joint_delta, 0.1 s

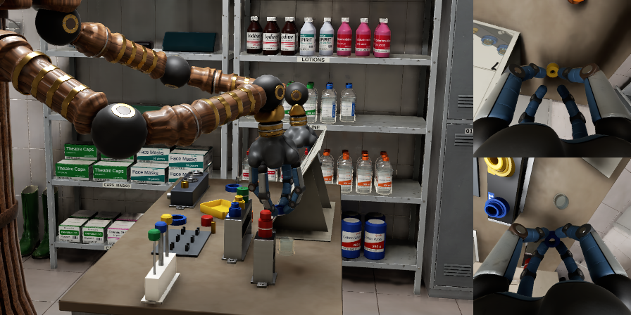R joints 27 63 -78 88 58 -94 79, 755 -54 143, 12 3 -99, 92 -39 10, 25, tips 0 -22 178, 22 0 177, 0 23 178, -23 0 178. L joints 57 69 -84 56 71 -77 -34, 785 610 61, 10 -3 -99, -83 54 -10, 39, tips 0 29 179, 29 0 179, 0 -30 179, -29 0 179. Torso joints 413. Base. Camera 872 -1638 601, -14 97 -21, 99 14 1

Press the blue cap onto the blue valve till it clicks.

R516501503574516456547485t500517490i476500486m500475485r525500485 L500500500500499501500501t500500500i500500500m500500500r500500500 B500500500
